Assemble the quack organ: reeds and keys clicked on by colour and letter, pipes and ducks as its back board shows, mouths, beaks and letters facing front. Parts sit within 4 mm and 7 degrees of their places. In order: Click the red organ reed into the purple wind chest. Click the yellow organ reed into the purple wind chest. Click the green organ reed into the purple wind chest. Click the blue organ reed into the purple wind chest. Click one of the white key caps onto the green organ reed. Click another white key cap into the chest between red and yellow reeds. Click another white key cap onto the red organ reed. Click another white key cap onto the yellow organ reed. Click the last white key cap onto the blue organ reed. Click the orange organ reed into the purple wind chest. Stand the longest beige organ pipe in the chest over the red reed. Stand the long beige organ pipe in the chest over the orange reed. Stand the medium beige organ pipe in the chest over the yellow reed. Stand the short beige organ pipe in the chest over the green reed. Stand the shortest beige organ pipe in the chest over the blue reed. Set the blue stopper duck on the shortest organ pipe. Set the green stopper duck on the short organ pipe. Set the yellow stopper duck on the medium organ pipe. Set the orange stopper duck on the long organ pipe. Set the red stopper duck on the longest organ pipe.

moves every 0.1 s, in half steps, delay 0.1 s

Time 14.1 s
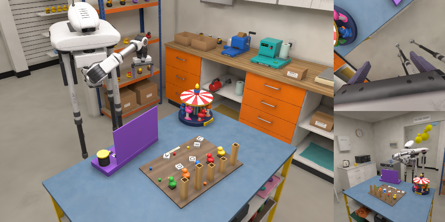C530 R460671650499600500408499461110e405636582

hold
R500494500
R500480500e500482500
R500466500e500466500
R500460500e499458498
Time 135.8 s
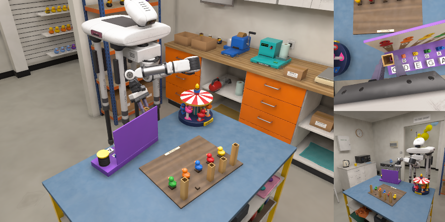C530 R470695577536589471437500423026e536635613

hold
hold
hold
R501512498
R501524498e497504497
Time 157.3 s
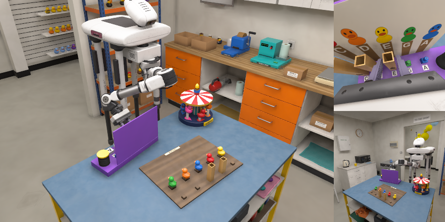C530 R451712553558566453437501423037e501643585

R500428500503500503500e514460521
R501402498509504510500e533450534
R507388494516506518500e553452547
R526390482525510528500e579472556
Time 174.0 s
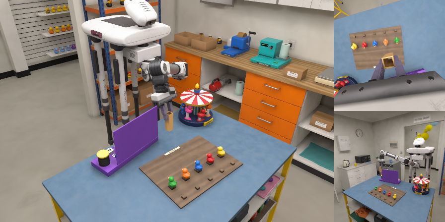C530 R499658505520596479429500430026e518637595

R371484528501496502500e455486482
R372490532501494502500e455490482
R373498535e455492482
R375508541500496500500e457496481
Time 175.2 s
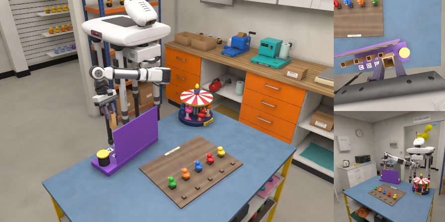C530 R429677530522596482436500423026e494640583

R501628498e518544491
R515626487e522558489
R520602484e519550492
R515574487e513536496
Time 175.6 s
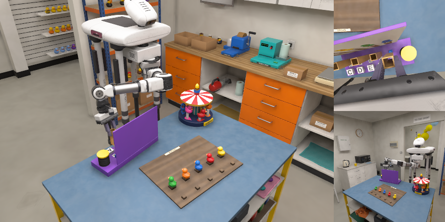C530 R430703530522596482437500423026e496648581

R510542491
R505520494
R503506497
hold
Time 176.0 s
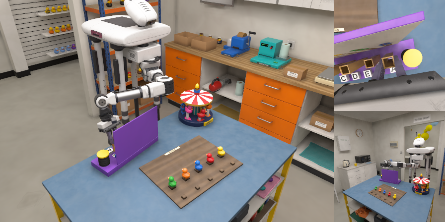C530 R431711528522596482437500423026e498654581

hold
hold
R498512501
R498524501
R500536500
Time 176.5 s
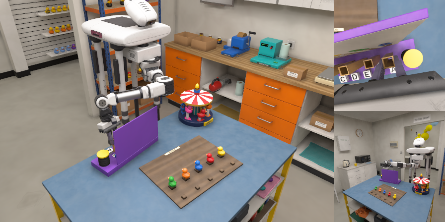C530 R431713528522596482437500423026e498654581

R502538499
R500538500
R500532500
R500520500
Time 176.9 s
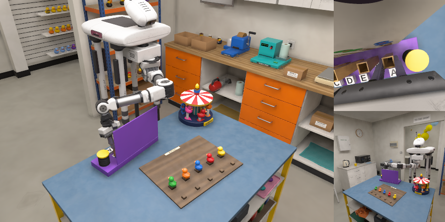C530 R431720528522596482437500423026e498659580

R500512500e500500500
hold
hold
hold
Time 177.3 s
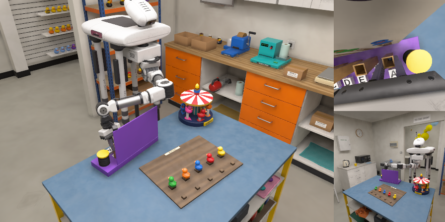C530 R431722528522596482437500423026e498660580

R500500500500498500510
R500500500500498500508
R500500500500500500500
hold
hold
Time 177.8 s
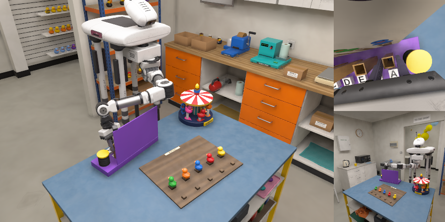C530 R431722528522596482437500422034e498660580

R498492501
R496480501
R493458504
R492438509
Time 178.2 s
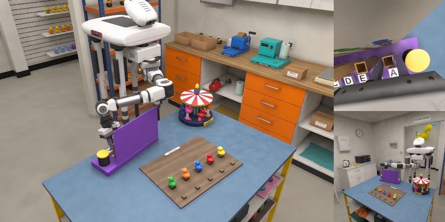C530 R431720528522596482437500422034e498659580

R489416512e493454506
R489398514500502500500e492444509
R502384514e500440515
R524380512500504500500e514444521
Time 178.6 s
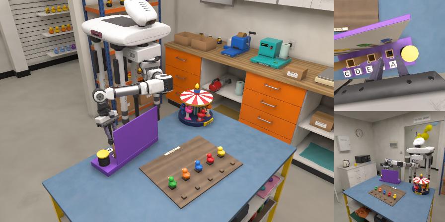C530 R429701531521596482436500423034e497651581

R558392506500504500500e541448532
R586410502500506500519
R609438495502506499500
R621462492502506499500
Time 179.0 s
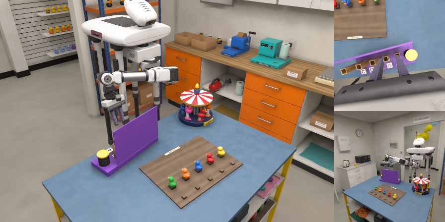C530 R442680532520596481433499425034e504640587

R628488487500506500500e585502548
R629504485500506500500e581508549
R630518482500506500500e577520548
R626528482500506500500e570526546
